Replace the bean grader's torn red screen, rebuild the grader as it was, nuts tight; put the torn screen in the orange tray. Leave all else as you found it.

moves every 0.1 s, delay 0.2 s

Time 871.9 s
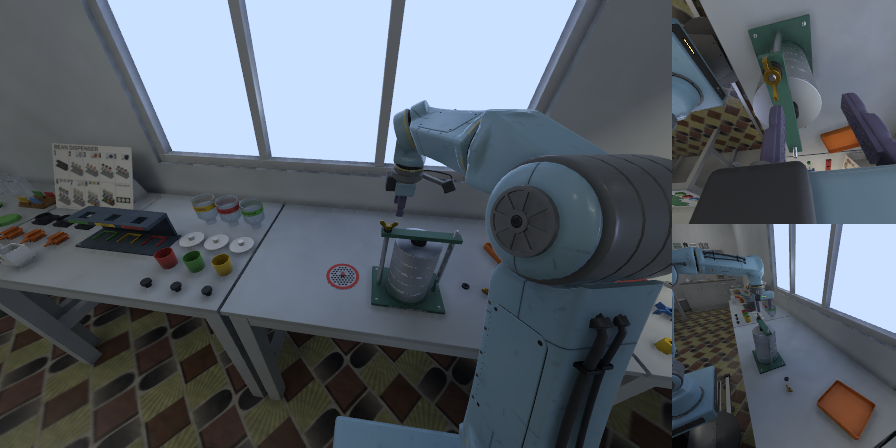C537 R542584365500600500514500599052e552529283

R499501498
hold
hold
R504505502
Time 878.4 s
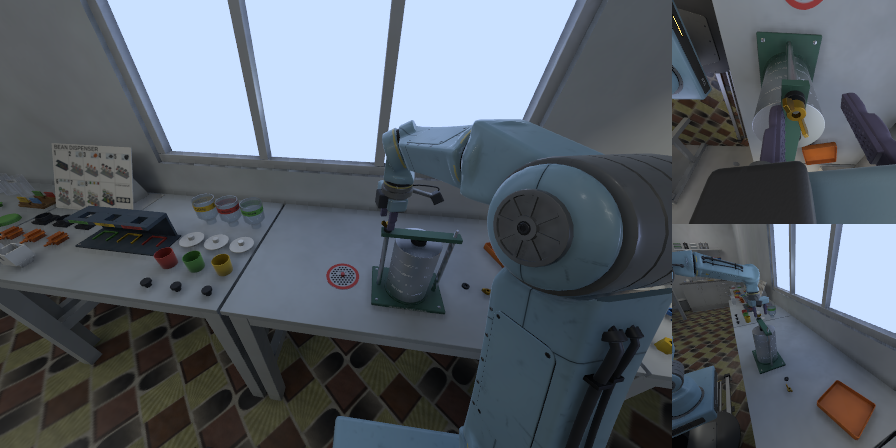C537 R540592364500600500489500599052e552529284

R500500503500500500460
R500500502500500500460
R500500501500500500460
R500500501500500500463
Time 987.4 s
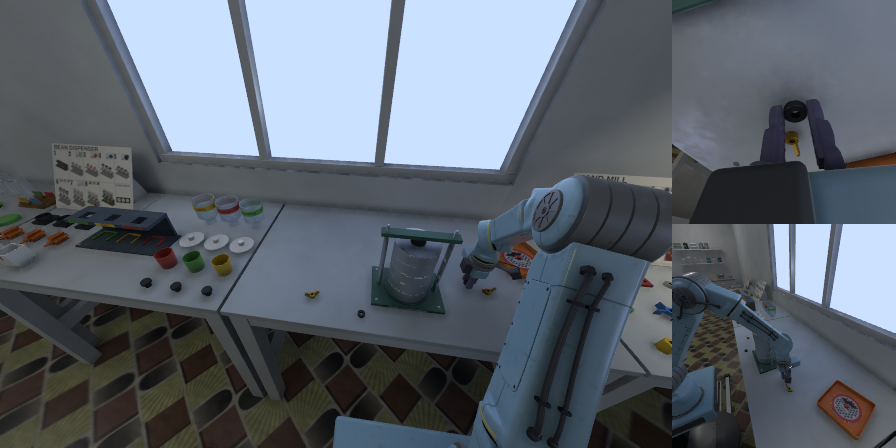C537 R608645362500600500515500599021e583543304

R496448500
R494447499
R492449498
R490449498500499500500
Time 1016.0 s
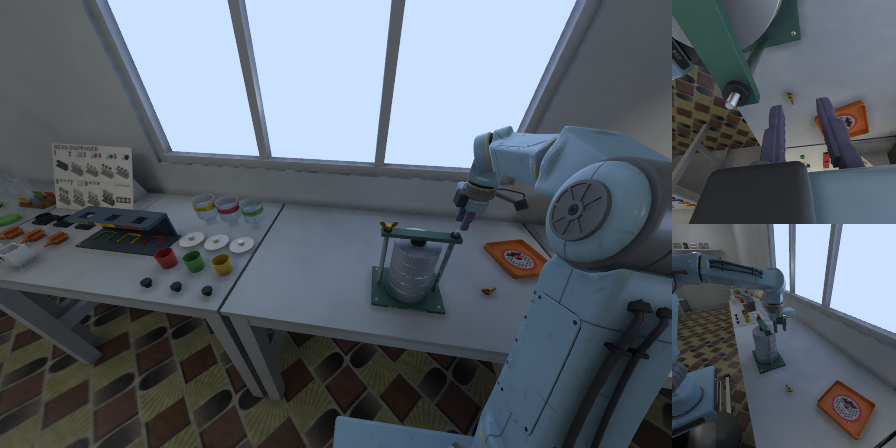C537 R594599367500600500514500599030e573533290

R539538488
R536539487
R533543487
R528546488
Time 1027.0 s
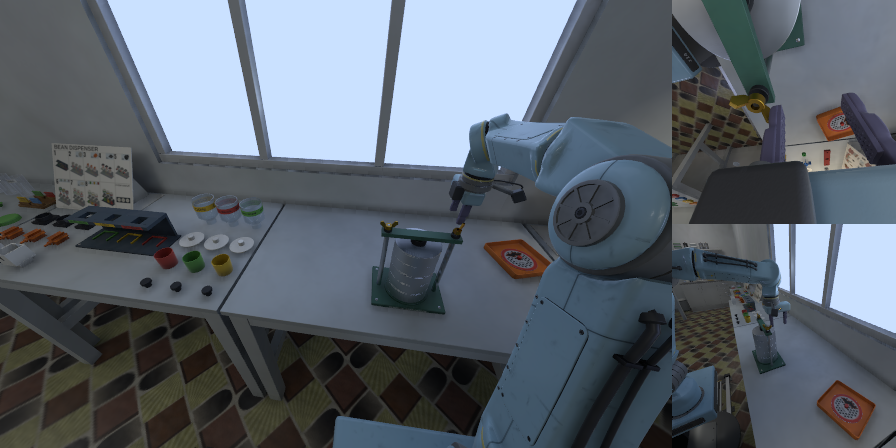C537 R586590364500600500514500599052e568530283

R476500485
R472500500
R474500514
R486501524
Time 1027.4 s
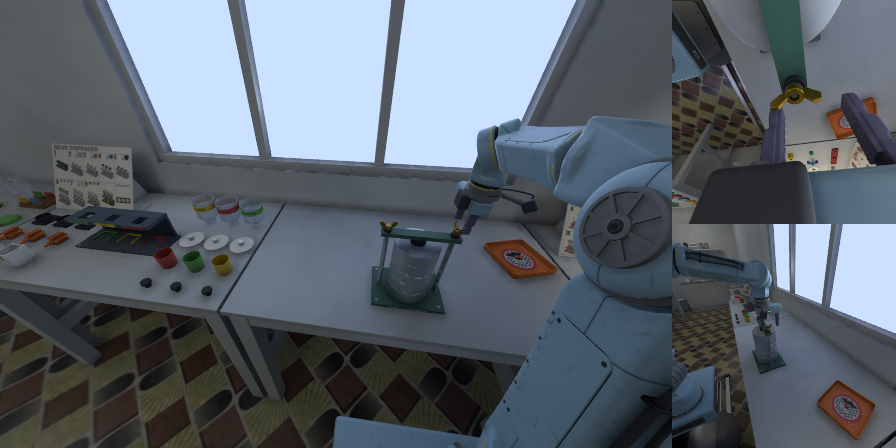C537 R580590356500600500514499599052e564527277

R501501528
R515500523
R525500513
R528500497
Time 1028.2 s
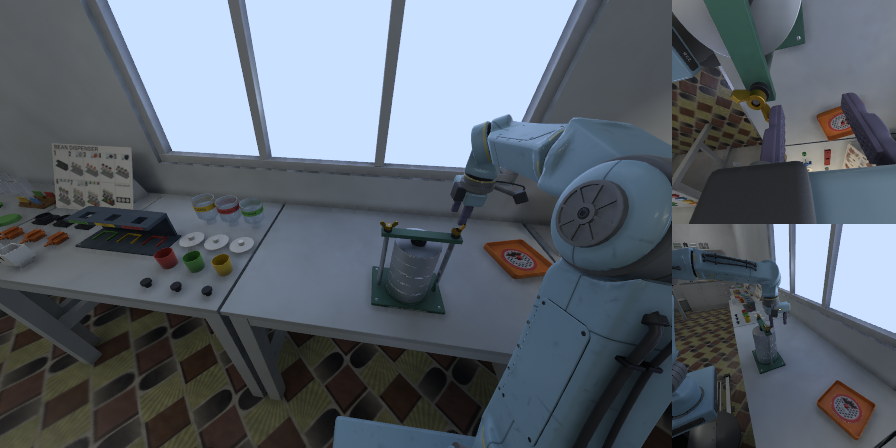C537 R587590363500600500515500599052e568530282

R474500489
R472500504
R476500518
R491501526
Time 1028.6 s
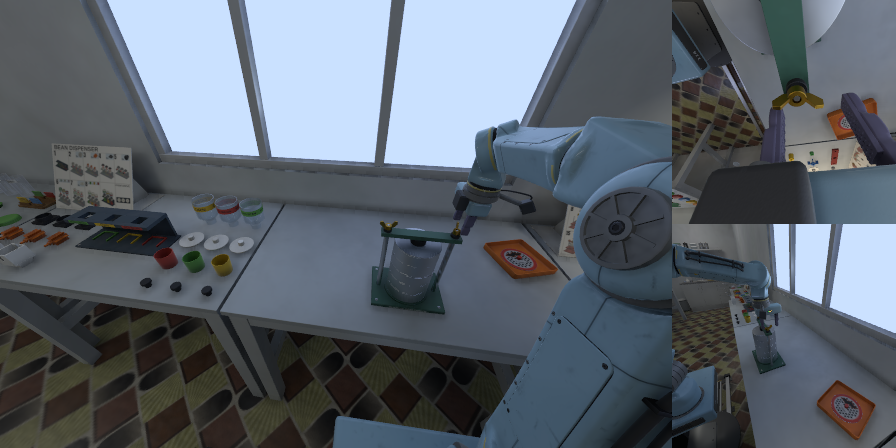C537 R579590356500600500515500599052e564527277

R506501527
R518500520
R526500509
R527500493
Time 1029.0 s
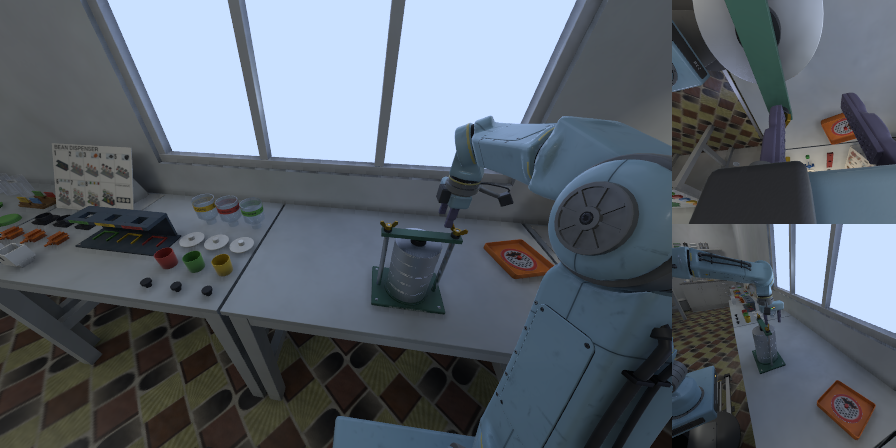C537 R579590367500600500514500599052e567531286

R521500481
R507500474
R492500473
R480500481
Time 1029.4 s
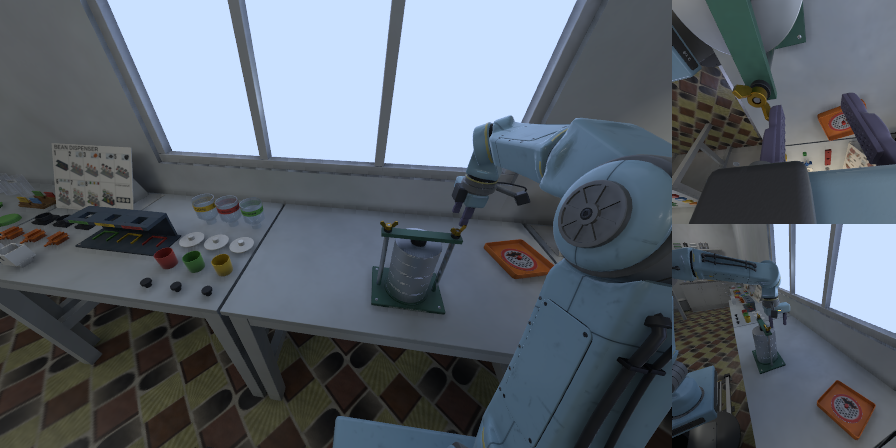C537 R587590362500600500515500599052e568529282

R473500492
R473500508
R480500521
R495501528
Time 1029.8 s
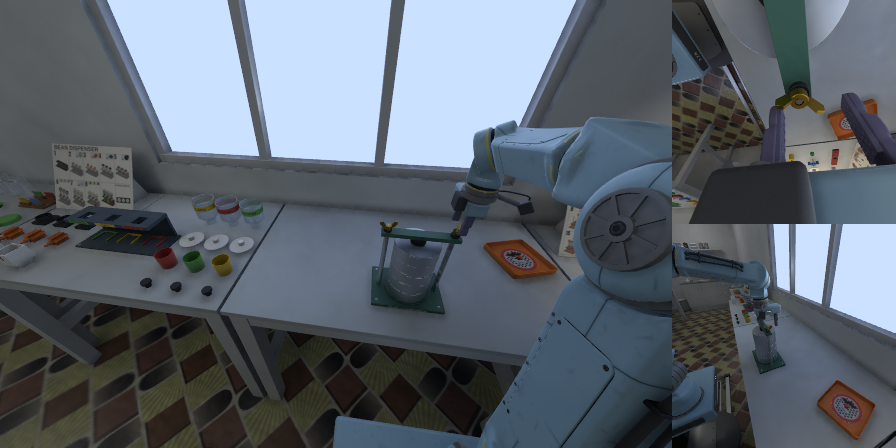C537 R578590356500600500514500599052e564528277

R509501527
R521500517
R528501505
R526500489
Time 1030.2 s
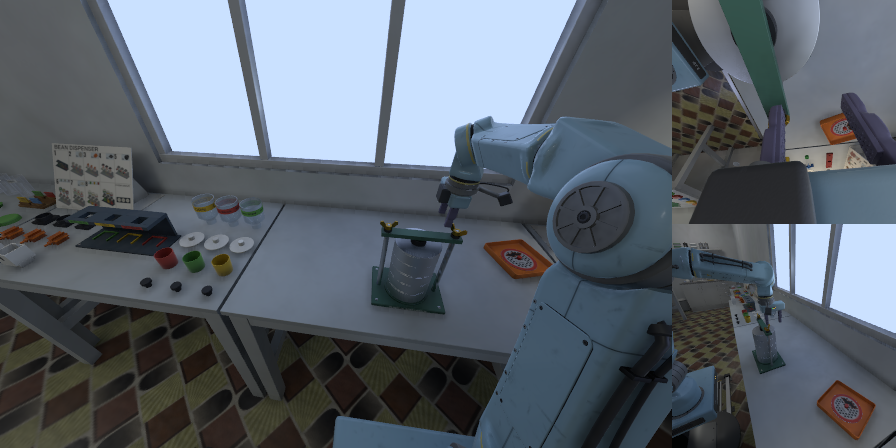C537 R578590367500600500514500599052e568531287

R518500478
R503500472
R488500474
R479500486
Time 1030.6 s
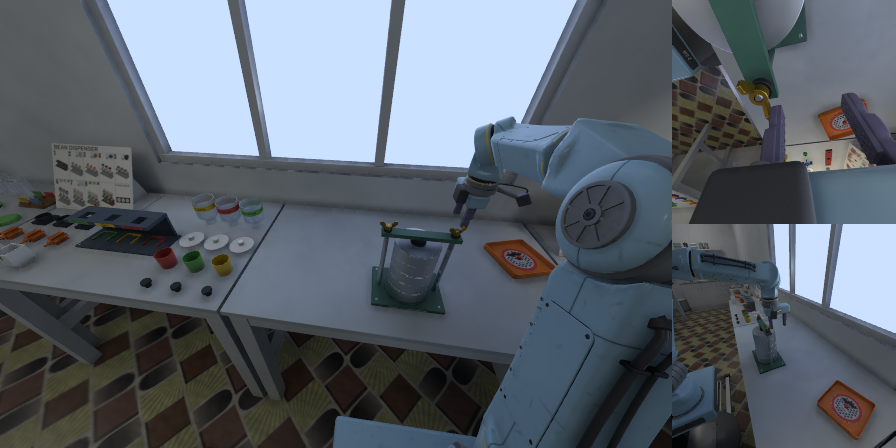C537 R587590361500600500514500599052e568529281

R474500501
R479500510
R486500510
R493500509
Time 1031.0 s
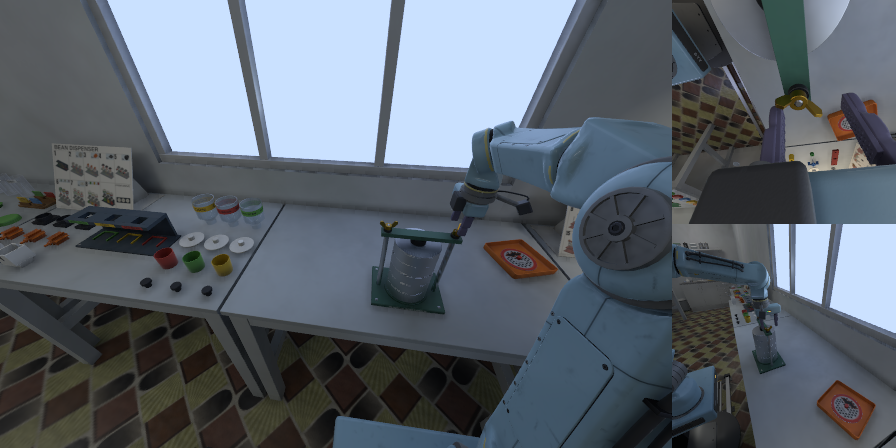C537 R578591357500600500514500599052e564528278

R495500509
R497500509
R498500509
R498500509
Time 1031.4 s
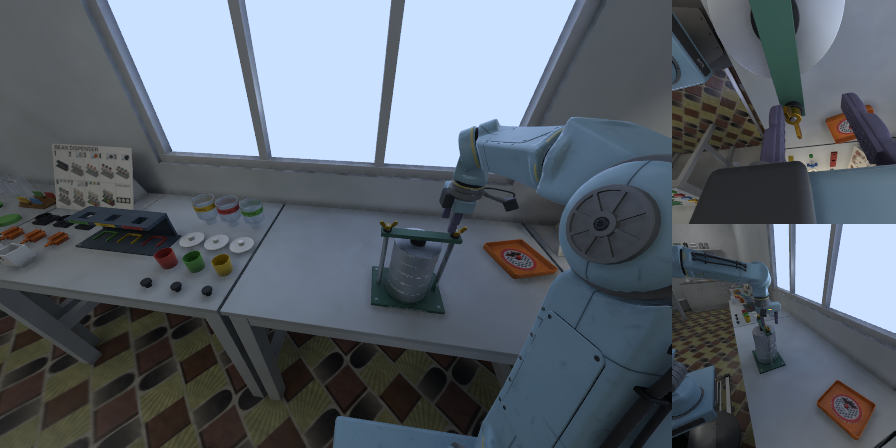C537 R576591360500600499515501599052e565529281

hold
hold
R501499500
R503497494
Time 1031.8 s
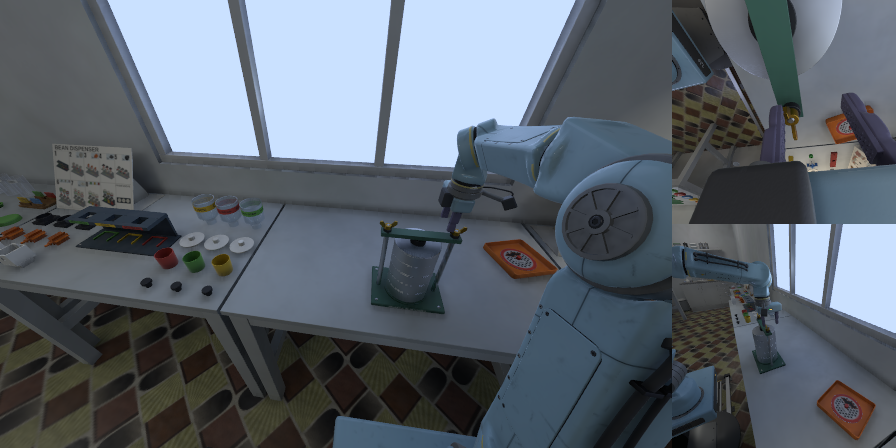C537 R576591360500600499515501599052e565529282

R503490493
R502482496501500500520
R499474494
R496467486
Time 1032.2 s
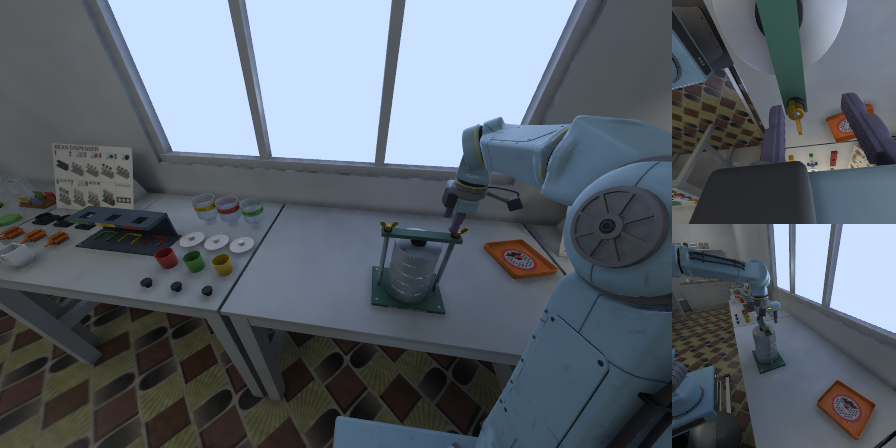C537 R577586358500600500514500599054e564528277

R493467477
R491472469
R490477463
R489482462
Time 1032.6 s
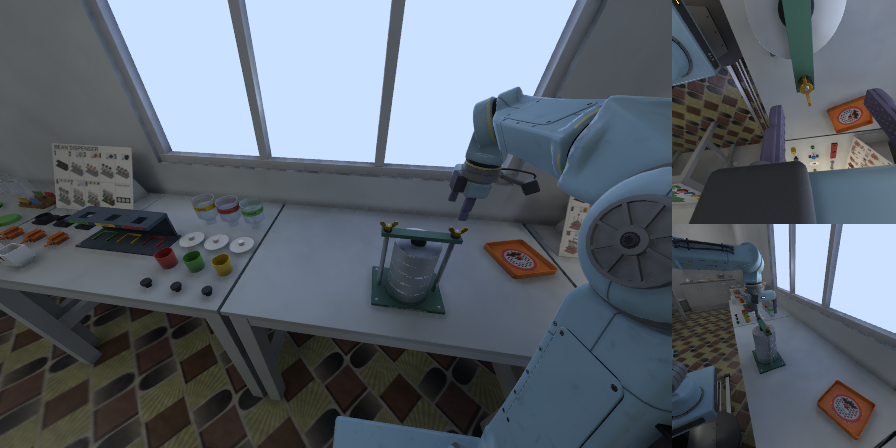C537 R575574350500600500514499599072e559525268

R491490469
R494497479
R498500490
R499500497
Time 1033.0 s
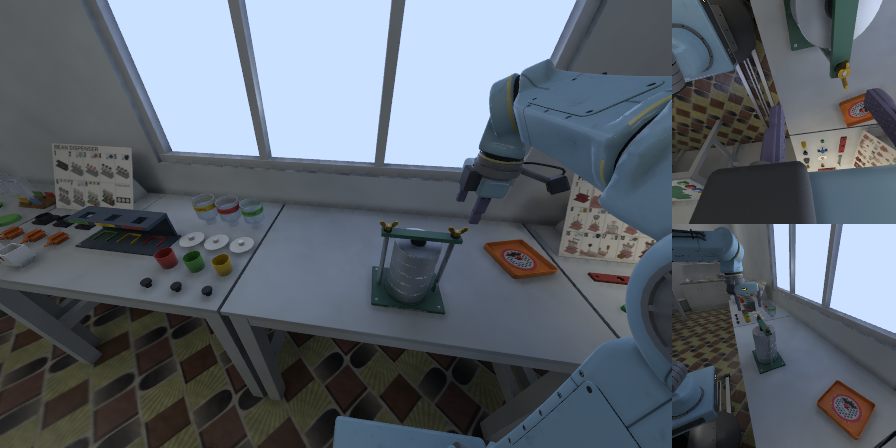C537 R570568335500600500514499599072e553524256

hold
hold
hold
hold
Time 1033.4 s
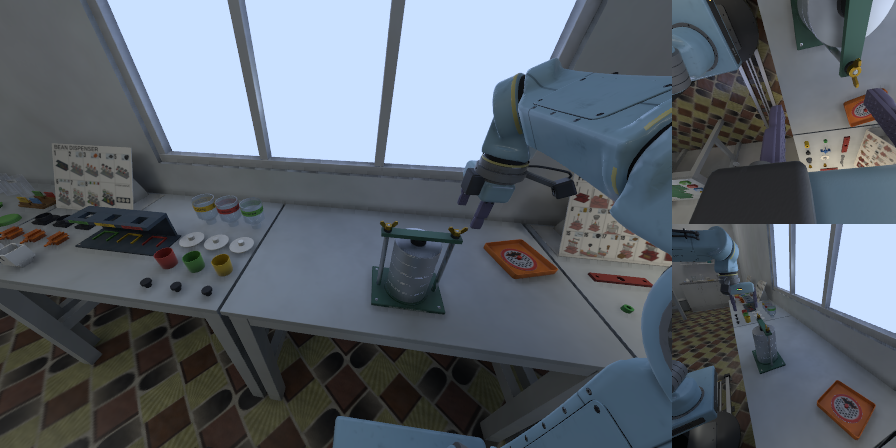C537 R570568334500600500514500599072e553524255

hold
hold
hold
hold
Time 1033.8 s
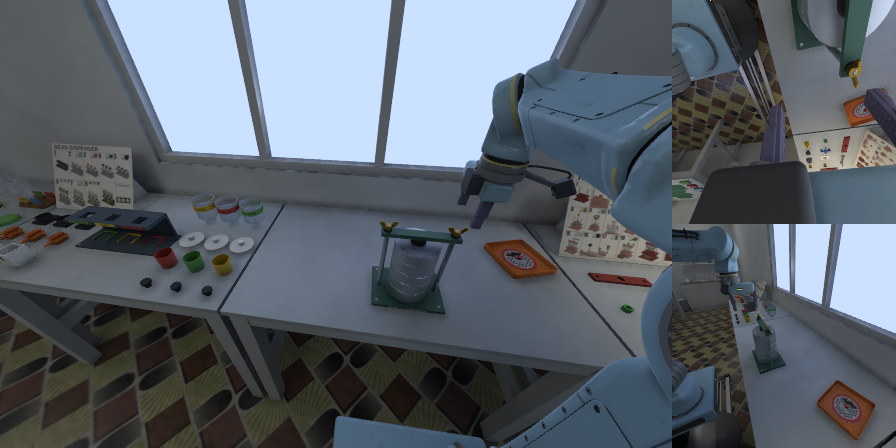C537 R570568334500600500514500599072e553524255

hold
hold
hold
hold
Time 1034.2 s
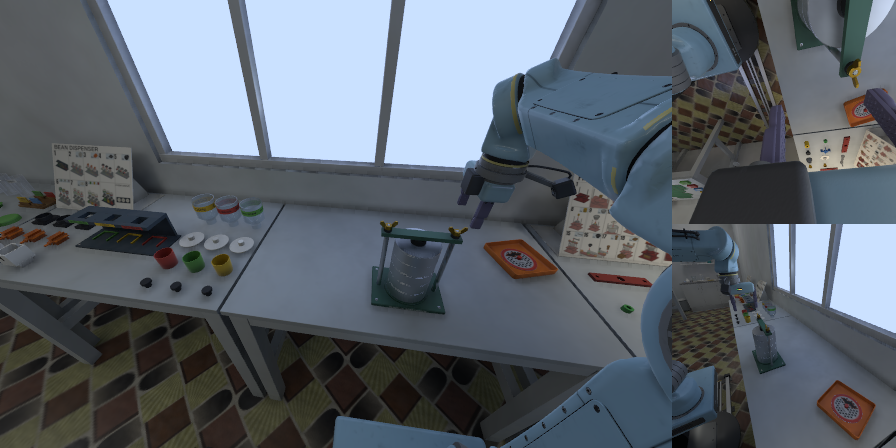C537 R570568334500600500514500599072e553524255

done
